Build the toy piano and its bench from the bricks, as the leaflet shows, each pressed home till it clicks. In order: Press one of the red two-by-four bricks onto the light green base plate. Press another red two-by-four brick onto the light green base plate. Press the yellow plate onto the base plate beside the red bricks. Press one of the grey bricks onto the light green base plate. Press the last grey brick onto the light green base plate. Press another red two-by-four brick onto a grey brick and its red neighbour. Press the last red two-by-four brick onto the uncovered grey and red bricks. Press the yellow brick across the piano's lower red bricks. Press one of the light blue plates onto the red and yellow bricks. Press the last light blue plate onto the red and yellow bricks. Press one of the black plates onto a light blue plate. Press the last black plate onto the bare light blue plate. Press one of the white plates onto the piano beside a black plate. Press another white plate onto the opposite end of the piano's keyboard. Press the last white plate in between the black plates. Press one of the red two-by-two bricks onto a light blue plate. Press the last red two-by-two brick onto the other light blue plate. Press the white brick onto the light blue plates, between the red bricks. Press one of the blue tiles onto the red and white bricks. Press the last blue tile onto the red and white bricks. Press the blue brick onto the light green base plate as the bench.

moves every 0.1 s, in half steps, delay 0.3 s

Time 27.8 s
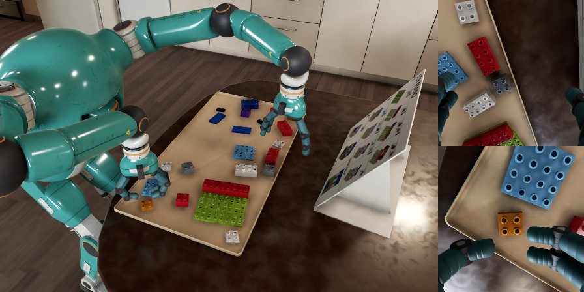C538 R453671413500600500596500529031t500475630i512523631m488523631e418590351 L547652450500600500571500430112t500565646i512436647m488436647e506589513

R500520500 Lt500494500i500512500m500512500
R500510500 Lt500494500i500512498m500512498
Lt500493500i500512495m500512495
Lt500492500i500512489m500513489
Lt500491500i500513486m500513486
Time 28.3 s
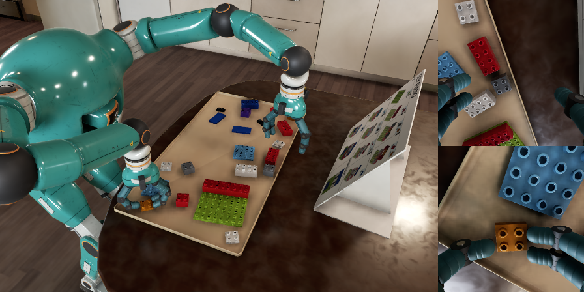C538 R453678413500600500596500529031t500475630i512523631m488523631e420594351 L547652450500600500571500430089t500557645i512450647m488450647e506589513

R500500500 Lt500491497i500511489m500511489
Rt500502500i500497500m500497500 Lt500491493i500510494m500510494
Rt500504500i500495500m500495500 Lt500490489i500510498m500509498
R500502500i500495500m500495500 Lt500488487i500506499m500506499
Rt500504500i500495500m500495500 Lt500489490i500506499m500506499
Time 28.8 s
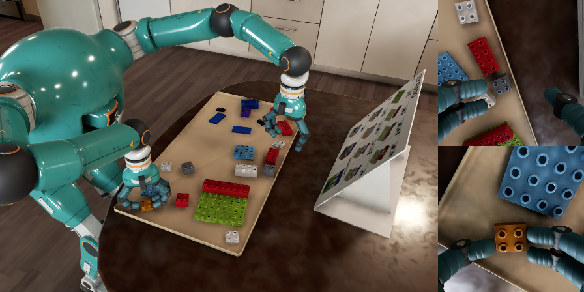C538 R453678413500600500596500529030t500476630i512523631m488523631e420594351 L547652450500600500571500430054t500543643i512471631m488471631e506589513

Rt500500499i500499499m500499499 Lt500492495m500504500
R500500500t500501499i500499499m500499499 Lt500494498i500503500m500503500
R500496500 Lt500495500
R500490500t500503499i500498499m500498499 Lt500496500i500499500
R500482500 Lt500495499i500501499m500502499
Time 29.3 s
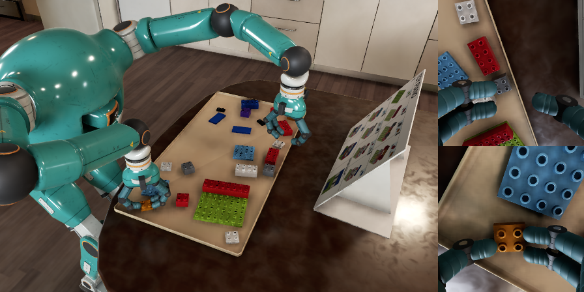C538 R453678413500600500596500529025t500477630i512520631m488520631e420594351 L547652450500600500571500430031t500528630i512479630m488479631e506589513

R510476501500502500500 Lt500498500i500501500m500501500
R524470501500506500500 Lt500498499i500502499m500502499
R547474503500512500500 Lt500495498i500505499m500504499
R565480505500518500500 Lt500498500i500500501m500499500
R577486505500522500500e539492528 Li500499501
